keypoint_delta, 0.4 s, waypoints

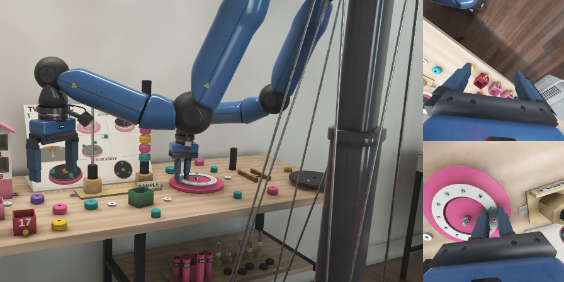R -80 477 1590, -3 100 -1, -93 -4 -37, 23. L -346 314 1034, 0 100 0, -51 0 -86, 94. Base. Camera 1273, 1 21 98, 100 -6 0

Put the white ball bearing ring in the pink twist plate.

R499500500514499505490499495 L500500500 B500500500
